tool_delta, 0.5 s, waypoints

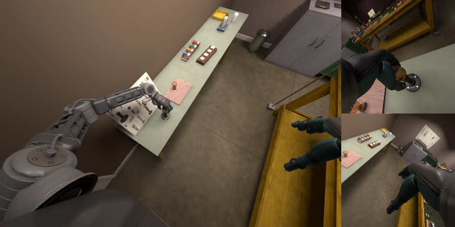R 300 280 49, 0 100 0, 57 0 82, 96, tips 15 -12 123, 21 106 124, 4 106 125, -13 107 122. L -46 764 393, 0 100 0, -97 0 26, 52, tips 15 -14 125, 24 -80 126, 6 -80 125, -10 -40 65. Base. Camera 1746, 0 91 43, 100 0 0

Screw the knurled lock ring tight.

R500500500500500500500 L503499500501500405499t500500500i500500500m500501500r500500500 B500500500
